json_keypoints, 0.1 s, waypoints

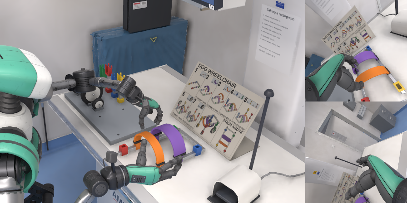R 510 -249 345, 59 80 11, 80 -56 -21, 96, tips 15 -12 123, 21 106 124, 4 106 125, -13 107 122, -28 104 102. L 553 123 183, 1 1 -100, -91 -42 -1, 53, tips 15 -13 125, 24 -81 126, 7 -81 125, -10 -40 65, -21 -38 57. Base. Camera 276 -1116 1066, 19 83 -52, 98 -19 5
{"right": {"points": [439.8, -345.3, 331.4, 463.8, -216.7, 356.8, 556.8, -281.5, 332.3], "thumb": [15.0, -12.0, 123.1], "index": [21.1, 105.6, 124.2], "middle": [4.0, 106.3, 125.3], "ring": [-12.5, 106.7, 121.6], "little": [-28.1, 104.4, 102.2]}, "left": {"points": [552.0, 122.2, 303.1, 520.3, 107.7, 182.6, 586.7, 138.4, 183.7], "thumb": [15.1, -12.6, 124.6], "index": [24.3, -80.7, 125.7], "middle": [7.1, -80.8, 125.4], "ring": [-9.7, -40.4, 64.6], "little": [-21.1, -38.5, 57.2]}, "base": [0.0, 0.0, 0.000]}

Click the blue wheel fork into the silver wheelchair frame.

{"right": {"points": [439.7, -345.1, 331.1, 463.7, -216.5, 356.4, 556.7, -281.3, 331.9]}, "left": {"points": [552.6, 122.0, 302.6, 520.2, 108.5, 182.3, 586.2, 138.3, 183.0], "thumb": [15.0, -12.5, 124.8], "index": [24.3, -80.7, 125.8], "middle": [7.2, -80.7, 125.5], "ring": [-9.7, -40.5, 64.9], "little": [-21.1, -38.5, 59.3]}, "base": [0.3, 0.1, -0.001]}
